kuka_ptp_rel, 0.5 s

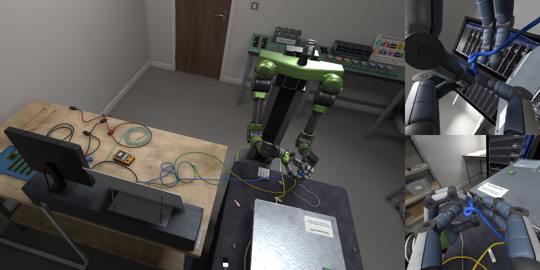R joints -11 35 95 78 -92 54, 679 94 1065, 57 77 -29, 79 -61 -8, 36, tips 0 -27 146, 12 26 147, -12 26 147. L joints -6 8 115 24 -42 -9, 696 116 1073, 82 -19 55, 47 -35 -82, 6, tips 0 12 128, 12 -12 130, -12 -11 130. Torso joints 480. Base. Camera 1595 -337 2107, -70 -12 -70, -25 96 8

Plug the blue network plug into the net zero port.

R: PTP_REL {A1 -0.04, A2 0.05, A3 -0.02, A4 -0.03, A5 0.03, A6 0.04}
R: GRIP(13.8)
R: SET_thumb({thumb_x 0.0, thumb_y 15.1, thumb_z -0.5})
R: SET_index({index_x 0.0, index_y -13.6, index_z -1.4})
R: SET_middle({middle_x 0.0, middle_y -9.7, middle_z 0.1})
L: GRIP(0.0)
